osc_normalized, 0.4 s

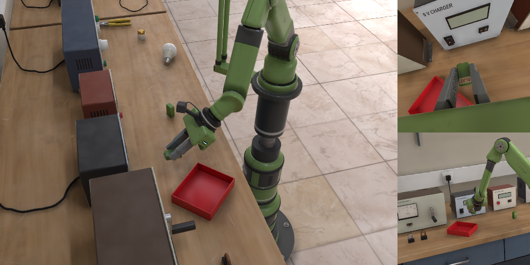R 463 -132 934, 52 -52 -68, -71 -70 0, 25. Camera 1085 308 1712, -64 -36 -68, -50 87 1

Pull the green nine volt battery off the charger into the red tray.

[0.116, 0.485, -0.095, 0.000, 0.000, 0.000, 0.99]
